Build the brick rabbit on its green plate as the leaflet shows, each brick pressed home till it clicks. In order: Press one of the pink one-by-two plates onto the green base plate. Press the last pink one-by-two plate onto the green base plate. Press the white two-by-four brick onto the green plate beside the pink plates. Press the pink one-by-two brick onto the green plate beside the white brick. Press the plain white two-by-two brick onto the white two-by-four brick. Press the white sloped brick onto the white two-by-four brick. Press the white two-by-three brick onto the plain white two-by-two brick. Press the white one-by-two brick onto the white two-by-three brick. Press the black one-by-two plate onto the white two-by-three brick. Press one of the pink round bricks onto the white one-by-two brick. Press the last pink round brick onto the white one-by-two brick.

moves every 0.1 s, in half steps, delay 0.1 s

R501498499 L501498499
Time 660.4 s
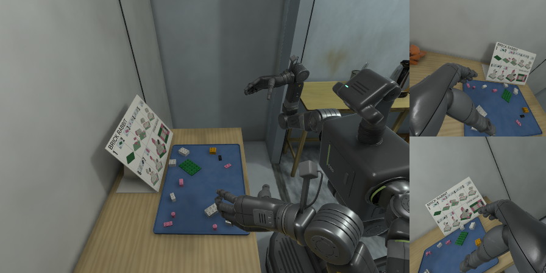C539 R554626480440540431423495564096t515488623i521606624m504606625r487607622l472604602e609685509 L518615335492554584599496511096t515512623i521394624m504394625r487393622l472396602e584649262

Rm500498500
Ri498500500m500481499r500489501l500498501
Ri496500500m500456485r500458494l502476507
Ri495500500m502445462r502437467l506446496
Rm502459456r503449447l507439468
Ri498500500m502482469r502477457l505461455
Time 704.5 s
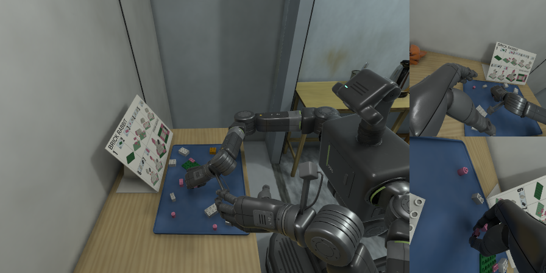C539 R481689402489587548402500478004t515533624i516558625m507545563r490542556l478542551e539650458 L518615335492554584599496511096t515512623i521394624m504394625r487393622l472396602e584648262

R516510527540500508500e494488483
R516518527538500510500
R514522525534500508500
R510518518524500507500
R506512511514500503500
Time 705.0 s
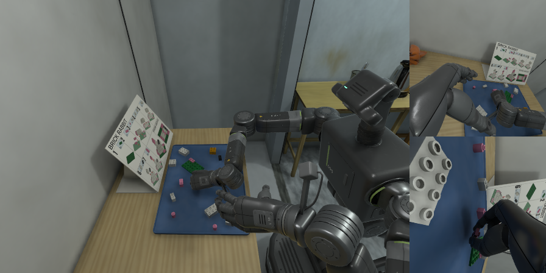C539 R484692408483568572402499478004t515533624i516558625m507545563r490542556l478542551e538649455 L518615335492554584599496511096t515512623i521394624m504394625r487393622l472396602e584649262

R503508506
R501506504
R503504503500500500500
hold
hold
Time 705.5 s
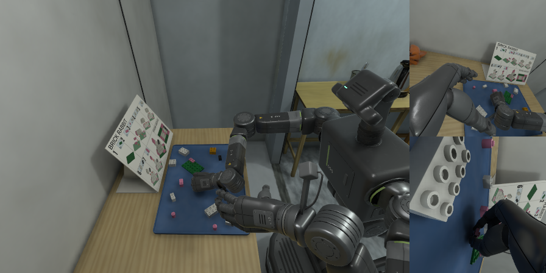C539 R484694409483566573402500478004t515533624i516558625m507545563r490542556l478542551e538650454 L518615335492554584599496511096t515512623i521394624m504394625r487393622l472396602e584649262

hold
Rt501507498i501494498
Rt501500500i500499500
Rt500499500i500501500
Rt500498500i500501500
Rt500498500i500502500
Rt500498500i500503500
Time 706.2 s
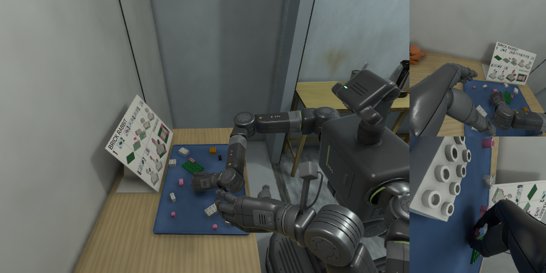C539 R484694409483566573402500478007t515531624i516560626m507545563r490542556l478542551e538650454 L518615335492554584599496511096t515512623i521394624m504394625r487393622l472396602e584649262

Rt500495500i500506500m500498503r500500503l500500502
Rt500497500m500498505r500499504l500499503
Rt500498500i499504500m500499507r501497504l501497504
Rr500499505l501498505
Rr500500504l500500503
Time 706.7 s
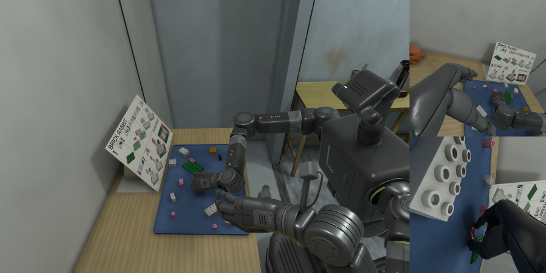C539 R484694409483566573402500478013t515527624i515567626m507543569r490540560l478539555e538650454 L518615335492554584599496511096t515512623i521394624m504394625r487393622l472396602e584649262

Rm500500502r500501503l500500503
R501496501m500500502r500500502
Rr500500502
R501492501m499500502l501500501
R501488501m499500502r500500501
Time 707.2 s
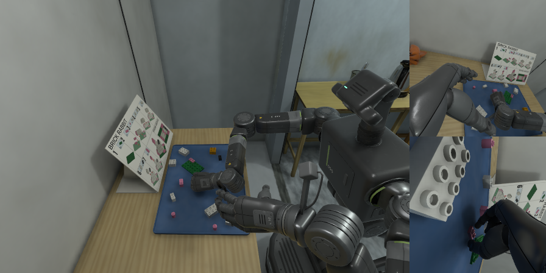C539 R484694409483566573402500478014t515527624i515567626m507543572r490541565l478539559e538650454 L518615335492554584599496511096t515512623i521394624m504394625r487393622l472396602e584649262

R501484501
R501484501497500500500m500501502l500500501
R500478497493500499500m500501501
R497468492486500497500
R494462489482500496500
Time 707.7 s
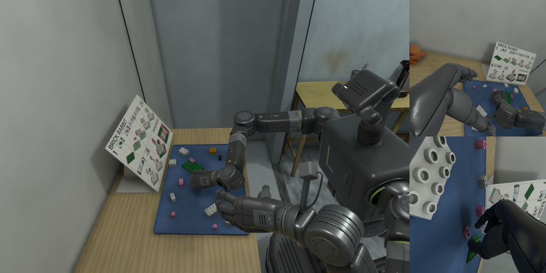C539 R484689408484569570402500478014t515527624i515568626m506544574r490541566l479539560e538648455 L518615335492554584599496511096t515512623i521394624m504394625r487393622l472396602e584649262

R494466489482500496500
R497478492484500496500
R497488494489500497500
R499496499493500499500
hold
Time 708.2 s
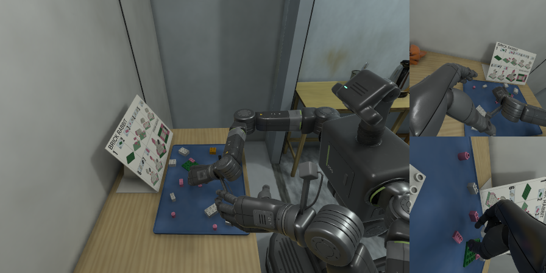C539 R482685405486577562402500478014t515527624i515568626m506544574r490541566l479539560e538647456 L518615335492554584599496511096t515512623i521394624m504394625r487393622l472396602e584649262

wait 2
Rt500499500i500502500
Rt500491502i500511502
Rt500477502i500523501
Rt500470500i500529499
Rt500471497i500526496
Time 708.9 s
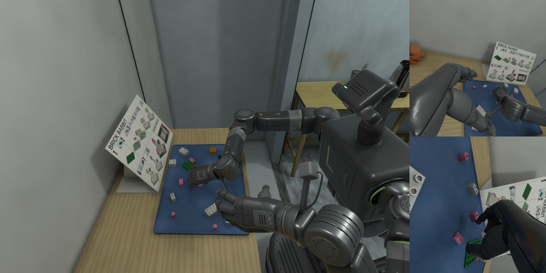C539 R482685405486578562402500478045t515506626i515590627m506544574r490541566l479539560e538647456 L518615335492554584599496511096t515512623i521394624m504394625r487393622l472396602e584649262

hold
hold
Rt500497499
hold
Rt500499500
Rt500507501i500491502
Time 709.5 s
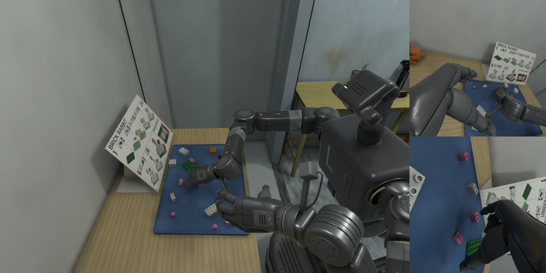C539 R482685405486578562402500478071t515488623i515605624m506544574r490541566l479539560e538647456 L518615335492554584599496511096t515512623i521394624m504394625r487393622l472396602e584649262

R501498501499502501500t500513502i500485502
R503496503494508503500t500513501i500483496e500496497
R501496504490518507500t500510500i500488491
R501496507485526510500t500505500i501489484
R501498507480532511500i501490487
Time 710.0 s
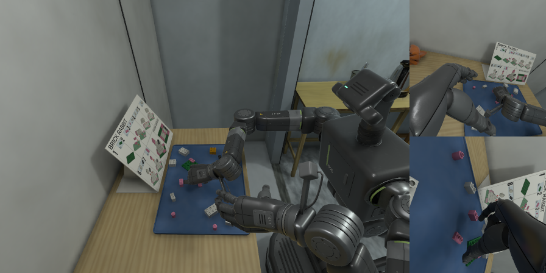C539 R483685405488580559401496486046t515503627i515584618m506544574r490541566l479539560e538647456 L518615335492554584599496511096t515512623i521394624m504394625r487393622l472396602e584648262

R501496507479534513500t500500497i501490492
R503496506479534513500t500505493i500497497
R503496506480534514500t501511485i501497499
R501498507480534514500t501511484i501498500
R500498508480534511500t500509488i500497500
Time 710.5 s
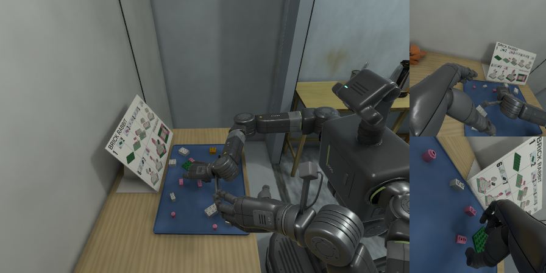C539 R483685406495589545403484519029t516515612i517573607m506544574r490541566l479539560e538651454 L518615335492554584599496511096t515512623i521394624m504394625r487393622l472396602e584648262

R501498510480534511500t500505497i500499500e500508492
R503500508479534513500t499501500i500496499m500500499l500500499e500508492
R504500507480534514500t501502499i500499500m500499500l501500500e500508494
R504504507479534513500t500501498i500499500m500499500e499496496
R503504508480536511500t501505498i501497499m500500499r500500499l500500499e497484497
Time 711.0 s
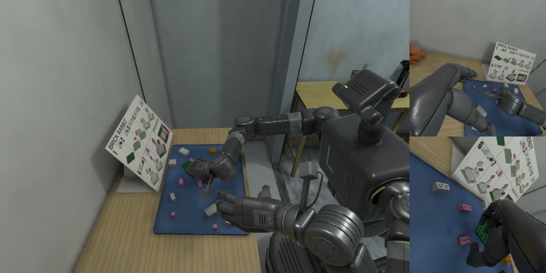C539 R483685407496595532414480547022t516519607i517570607m506543574r490541566l479539559e538653453 L518615335492554584599496511096t515512623i521394624m504394625r487393622l472396602e584648262

R501502510479536513500t500500499i500501500m500501500r500499500l499500500e497474500
R503504508479534513500t500503500i500499500m500500499r500500499l500500499e496478501
R504504507479534513500t500501501i499503501m500500501r500500501l501500501e497480503
R504506507480534511500e499486501
R503504508479534513500e500488503
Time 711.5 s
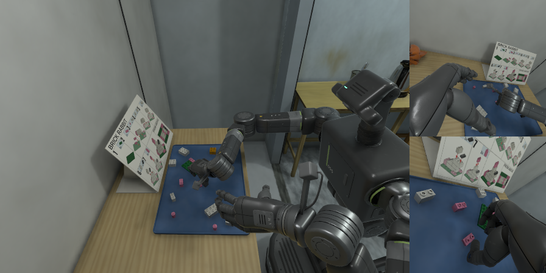C539 R483688408492599515436484575019t516523607i517571608m506543574r490540566l479539560e538648453 L518615335492554584599496511096t515512623i521394624m504394625r487393622l472396602e584649262

R504506510479534513500e500492503
R504506510479534513500e500494503
R504506507479534513500e500496503
R504506507480534511500e500500503
R504504507480534511500e500502503
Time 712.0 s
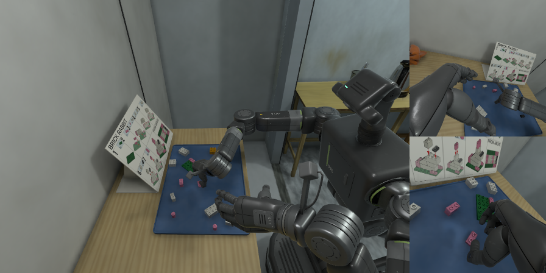C539 R484689409485599502459492591020t516523607i517571608m506543574r490540566l479539560e538646454 L518615335492554584599496511096t515512623i521394624m504394625r487393622l472396602e584648262

R504502507483530511500e501502504
R504500504489522509500e500498500
R504500504493512504500
hold
hold
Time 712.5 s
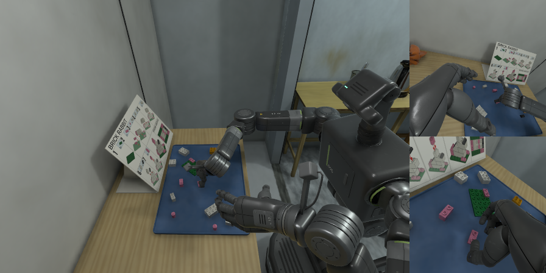C539 R484690410478597495478500598020t516523607i517571608m506543574r490540566l479539560e538646455 L518615335493554584599496511096t515512623i521394624m504394625r487393622l472396602e584649262

R501500501
R501508501e499494499
R501516501e499492499
R501520501499500499500e499494499
R501520501e500496497
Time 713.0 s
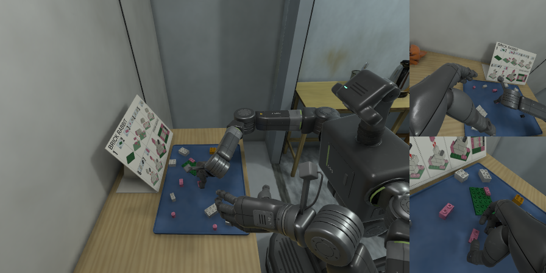C539 R484693409478597495478500598020t516523607i517571608m506543574r490540566l479539560e538646456 L518615335492554584599496511096t515512623i521394624m504394625r487393622l472396602e584649262

R501518501e500496497
R501512501t501503499i501497500e500494497
R501508501t501505499i501495500e500498497
R501504501t501505500
Ri500495500
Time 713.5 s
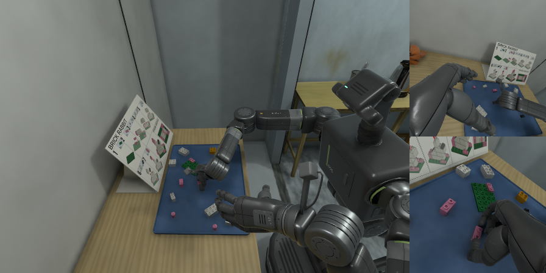C539 R484696409478597495478500598014t517527606i518567608m506543574r490540566l479539560e538645455 L518615335492554584599496511096t515512623i521394624m504394625r487393622l472396602e584648262

Ri500495500
Rt500501500i500495500
Ri500499500
Rt500501499i501498499r500500499l500500499
Rt500504497i501495497m500500497r500500497l500500497
R499494507500496500500t500506497i501493496
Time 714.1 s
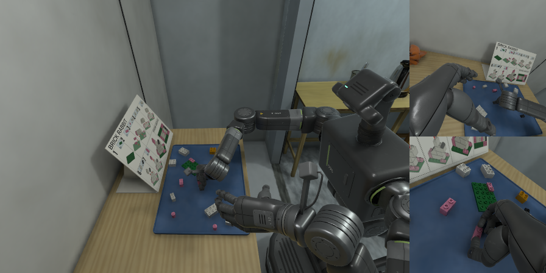C539 R484697409478598495478500598011t517528607i518564608m506543574r490540566l479539559e538645455 L518615335493554584599496511096t515512623i521394624m504394625r487393622l472396602e584648262

R493488516500492500500m500500497r500500497l501500497
R480474534500482500500t500508497i501491496m500500497r500500497l501501497
R469464551500472500500m500500497r500500497
R459458564499464501500m500500497r500500497l500500498
R455466568499462501500m500500497r500500497l500500498
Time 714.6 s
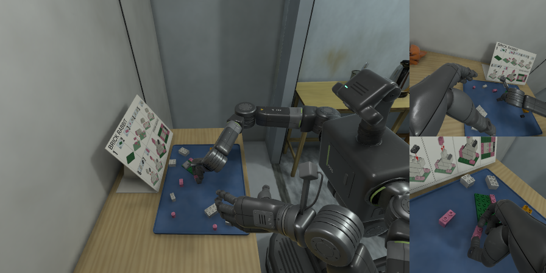C539 R478691418480598491461500592011t518528607i518564608m506544568r490540560l479540555e540641465 L518615335492554584599496511096t515512623i521394624m504394625r487393622l472396602e584648262

R454482570499460501500e525484569
R455502568501460501500m500500497r500501498l500501498e526494562
R457516567501462501500e526504556
R461518560500466500500
R473516544500476500500m500501498r499501498l500501499
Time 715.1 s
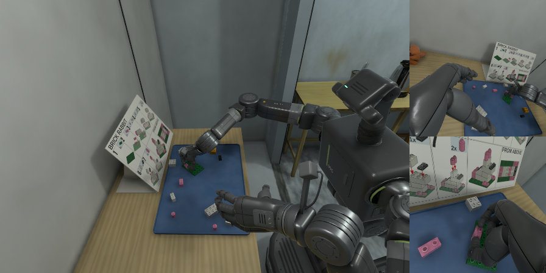C539 R468691432483597486436500576011t517528607i518564608m506544565r490541558l479541552e545639478 L518615335492554584599496511096t515512623i521394624m504394625r487393622l472396602e584648262

R485508527499486501500
R496502510499494501500
Rr500502499
hold
hold
hold
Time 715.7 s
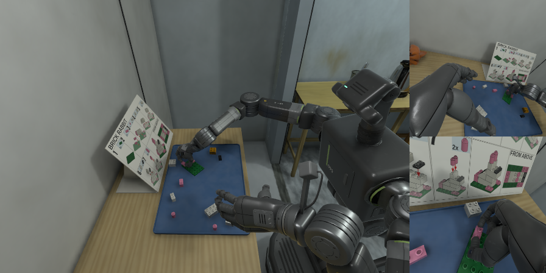C539 R465693437484597484429501570011t517528607i518564608m506545563r490543556l478541551e548641483 L518615335492554584599496511096t515512623i521394624m504394625r487393622l472396602e584648262

hold
R501498499
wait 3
R501500501497500500500
R501502501496498499500
R501504501496498499500
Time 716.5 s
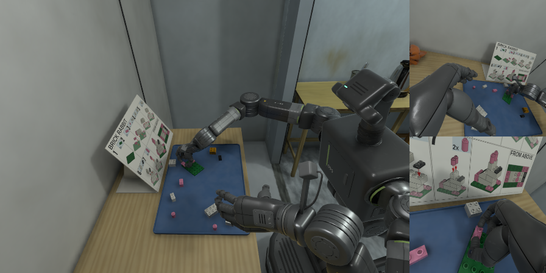C539 R465693437485597483429501570011t517528607i518564608m506545563r490543556l478541551e548641483 L518615335492554584599496511096t515512623i521394624m504394625r487393622l472396602e584648262

R501502501496500499500
R503504500
R501504501
R503506500
R501506501
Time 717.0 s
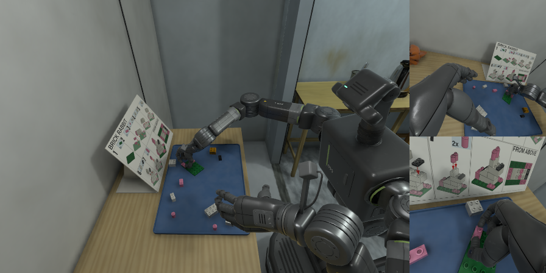C539 R465694437485597480429503570011t517528607i518564608m506545563r490543556l478541551e548642483 L518615335492554584599496511096t515512623i521394624m504394625r487393622l472396602e584648262

R501510501
R503514503
R503514503
R503514503
hold
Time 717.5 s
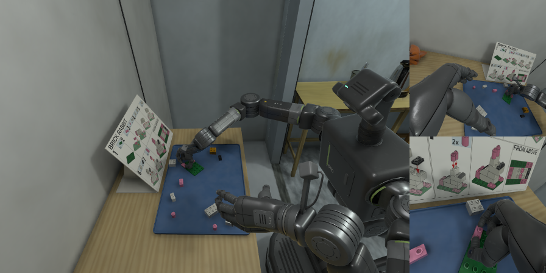C539 R465695437485597480429503570011t518528607i518564607m506545563r490543556l478541551e548642483 L518615335492554584599496511096t515512623i521394624m504394625r487393622l472396602e584649262

R503514503
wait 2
R503508503t500504498i501495499
R501502501t500500501i500499500
R501500501t500499500i500501500
R501496501t500498500i500502500
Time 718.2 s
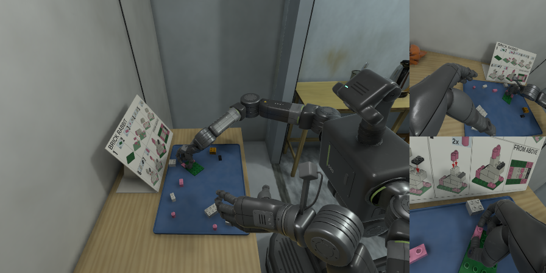C539 R465695437485597480429503570012t518528607i518564607m506545563r490543556l478541551e548643483 L518615335493554584599496511096t515512623i521394624m504394625r487393622l472396602e584649262

Rt500497500i500503500
R503492500t499496500i499504500
R503488500i499504500m500499504r500498504l500499502
R503482500m500500506l501498505
R503470500m500500506r500498507l500499504
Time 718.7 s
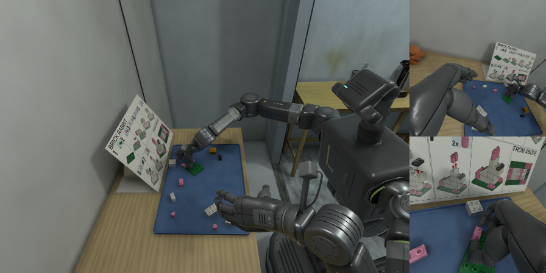C539 R465694437486597480429503570018t517523607i517570607m506544566r490541559l478540553e548642483 L518615335492554584599496511096t515512623i521394624m504394625r487393622l472396602e584648262

R503460500i500501500m500500506e499478499
R501460501m500499505r500500504l500500502
R501474501r500500502
R501486501m500500502r500500502
Rl500500502
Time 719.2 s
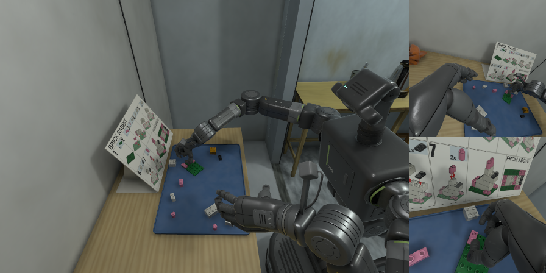C539 R465687437485597480429503570019t517523607i517571607m506543573r490541564l478540557e548638484 L518615335492554584599496511096t515512623i521394624m504394625r487393622l472396602e584649262

Rr500500502
hold
Rl501500501
Rt500499501i499501502
Rt501495508i498508510
Rt502482516i498521516
Rt499473516i499528514
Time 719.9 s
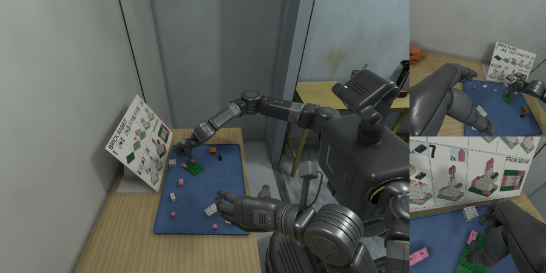C539 R465687437486597480429503570025t517520612i515576615m506544574r490541566l479540559e548638484 L518615335492554584599496511096t515512623i521394624m504394625r487393622l472396602e584649262

Rt500472508i501522506
Rt498482501
Rt498491498i500505498l500499501
Rt498497499i500504499
hold
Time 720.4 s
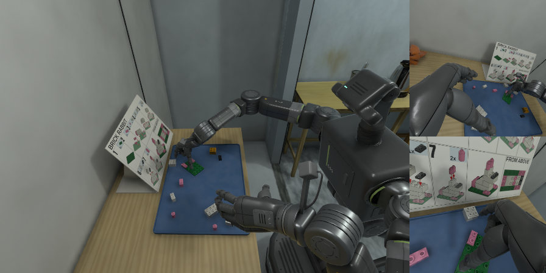C539 R465687437486597480429503570070t516488623i515604624m506544574r490541566l479539560e548638484 L518615335492554584599496511096t515512623i521394624m504394625r487393622l472396602e584649262

hold
R506494491499500501500t500508501i500490502
R513490482t500513501i500488502
R527488459497502506500t500515501i500489501
R538490439496506507500t500513500i500490500
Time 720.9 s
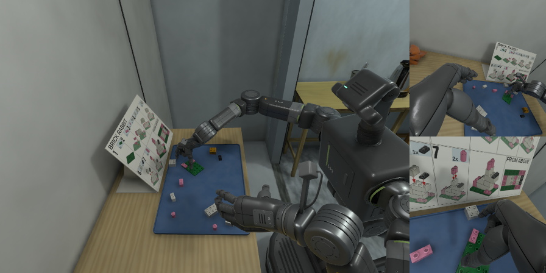C539 R467685433484597480429503570054t515500624i515594626m506544574r490541567l479539560e548638483 L518615335493554584599496511096t515512623i521394624m504394625r487393622l472396602e584649262

R548494423494506509500t500513500i500489500e487498476
R550496418494508509500t500514500i500488500
R552498416494506509500t500511500i500489500
R552500416494506509500t500503500i500495500
R552500416494506509500t500502500i500495500e478504453
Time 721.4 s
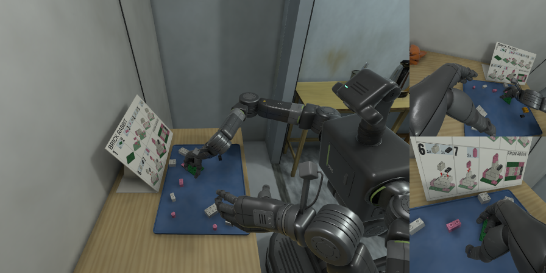C539 R477685415476594477432501574029t515517624i515579626m506544574r490541567l479539560e545638478 L518615335492554584599496511096t515512623i521394624m504394625r487393622l472396602e584648262

R550500415494508509500t500502500e477502446
R552500416494508509500i500495500r500500499l500500499e478506442
R552502416493506507500t500501500i500499500e480510438
R550502418493506507500t500503499i500496499e483510435
R550502418494506509500t499500500i500501500e484512428
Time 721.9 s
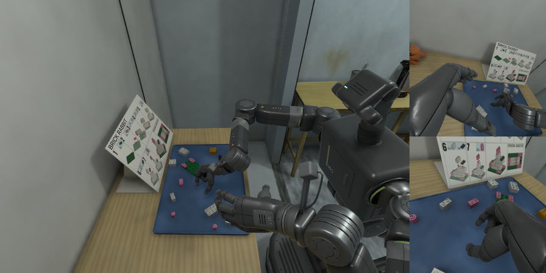C539 R489685394468591474437500578025t515519624i515574626m506544574r490541566l479539559e540640465 L518615335492554584599496511096t515512623i521394624m504394625r487393622l472396602e584648262

R549502422494506509500e487512425
R546502428494506509500t500499500l500500501e490512431
R534500446494504506500e494508446
R520498469
R508498491499502501500
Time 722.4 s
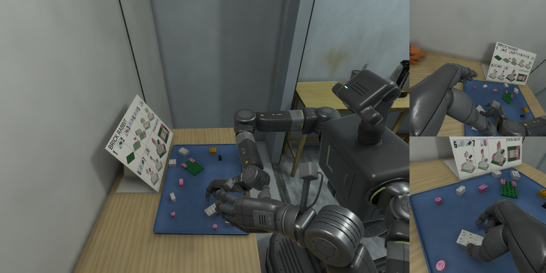C539 R499686376461588472441500581025t515519624i516575626m506544574r490541566l478539560e537642448 L518615334492554584599496511096t515512623i521394624m504394625r487393622l472396602e584649262

hold
R501498501
hold
hold
R501506501
R501516501
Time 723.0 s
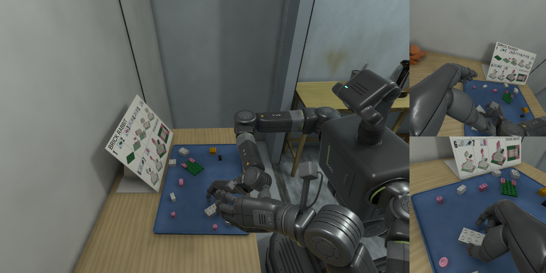C539 R499686376461587472441500581025t515519624i516575626m506544574r490541566l478539560e537643446 L518615335493554584599496511096t515512623i521394624m504394625r487393622l472396602e584648262

R501522501
R501520501500498500500t500502501i500497500
R501514501t500504501i500495500
R500510503t500505500i500495500
R501506501t500506500i500495500
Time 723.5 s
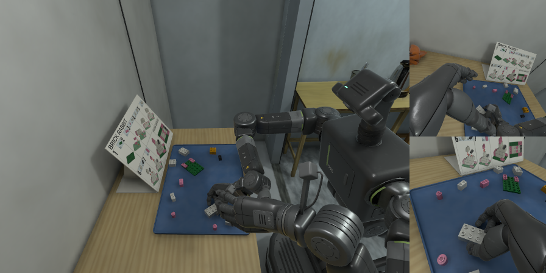C539 R499691375461588471440500580021t515522625i516572626m506544574r490541566l478539560e537645446 L518615335492554584599496511096t515512623i521394624m504394625r487393622l472396602e584648262

R503504503t500505500i500495500
Rt500505500i500494500
Rt500504499i500495499l501500499
R501500501t500512496i501487496m500500498r500500498l501501498
R500500503t501520494i502480493m500500497r500500497l501500497
R500498506500498500500t502521493i503479493m500500497r500500497l501500497
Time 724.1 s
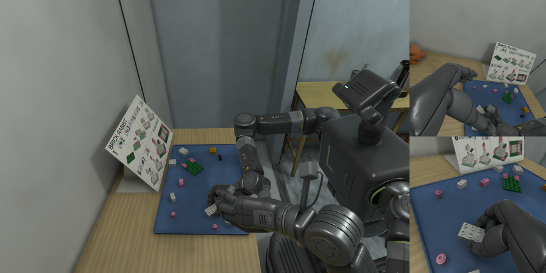C539 R499692376461588471441500580014t515526624i515567625m506544572r490541564l479539558e537646446 L518615335492554584599496511096t515512623i521394624m504394625r487393622l472396602e584648262

R497496511500492500500t501522493i503479493m500500497r500500497l501500497
R490494527500482500500m500500497r500500497
R483492540500470500500m500500497r500500497l500500498
R481492551499464499500t502521494m500500497r500500497l500500498e515482590
R481492551499460499500
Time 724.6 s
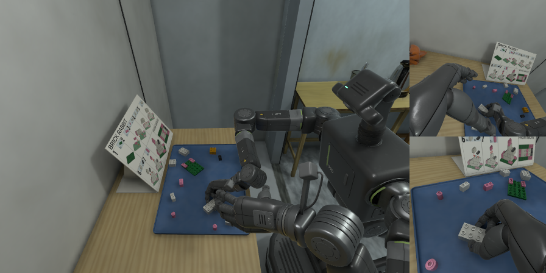C539 R496691382467588465427500569014t515526624i515567625m506544567r490540560l479539554e539644459 L518615335493554584599496511096t515512623i521394624m504394625r487393622l472396602e584648262

R481492551500460500500m500500497r500501497l500501498
R479490552500460500500
R479490552500460500500
R479490552499460501500m500501498r499501499l500501499e540490582
R479492552499458501500e542488575
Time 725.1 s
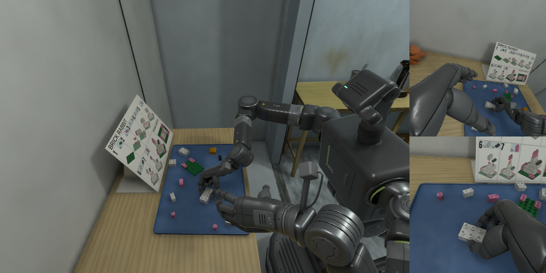C539 R491690394481588456408500540014t515526624i515567625m506544564r490541557l479540552e547642481 L518615335492554584599496511096t515512623i521394624m504394625r487393622l472396602e584649262

R479492552500458500500
R479492552500458500500r500501499l500501499
R478492551499460499500
R479492550499460499500
R478490551500460500500
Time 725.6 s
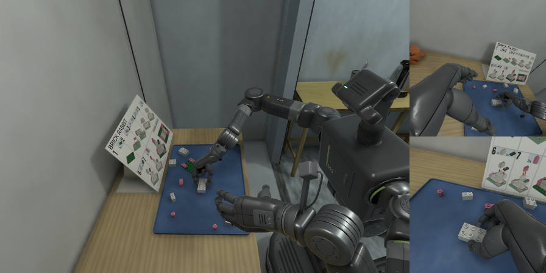C539 R487688406498588452400501506015t515526624i515567625m506545563r490543556l478542551e556640494 L518615335492554584599496511096t515512623i521394624m504394625r487393622l472396602e584649262

R478490551501458501500
R478490551501458501500
R479490550500460500500
R479492550500460500500e500512500
R479492547500458500500e494516492
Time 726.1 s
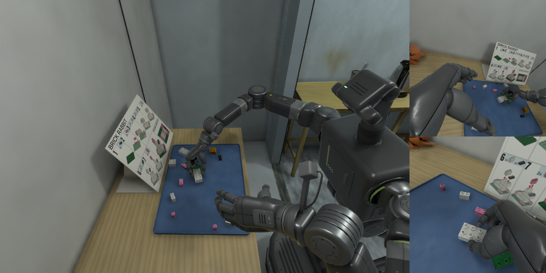C539 R482687418512588453403501476015t515526624i515567625m506545563r490543556l478542551e559640498 L518615335492554584599496511096t515512623i521394624m504394625r487393622l472396602e584649262

R481492545499456501500e484520482
R481492545499458501500
R481492548500458500500
R481494545500458500500
R482498541500462500500
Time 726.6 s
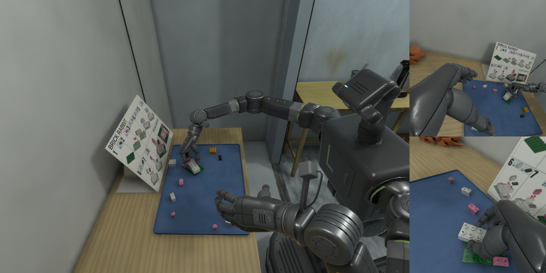C539 R477685430528587460417501444015t515526624i515567625m506545563r490543556l478542551e556644494 L518615335492554584599496511096t515512623i521394624m504394625r487393622l472396602e584648262

R488506533501470501500
R492510523501480501500
R497512511500490500500
R500508506500496500500
hold
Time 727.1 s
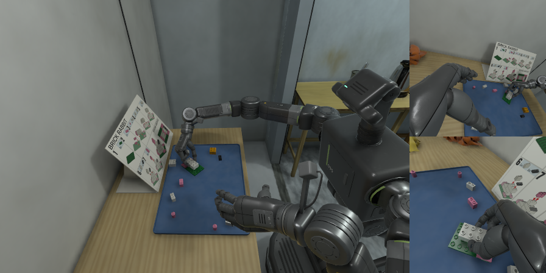C539 R474688436535587466430500429015t515526624i515567625m506545563r490543556l478542551e549647484 L518615335492554584599496511096t515512623i521394624m504394625r487393622l472396602e584648262

hold
Rt501521493
hold
hold
R504500499
R506504497499500501500
